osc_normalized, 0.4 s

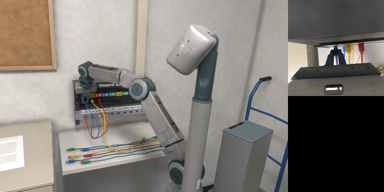R 751 110 231, 40 -12 -91, -28 -96 0, 13. Base. Camera -416 628 660, 74 -61 -30, -62 -78 5

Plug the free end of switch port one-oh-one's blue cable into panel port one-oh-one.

[0.054, -0.019, 0.000, -0.009, -0.018, -0.001, 1.00, -0.002, 0.000, 0.001]
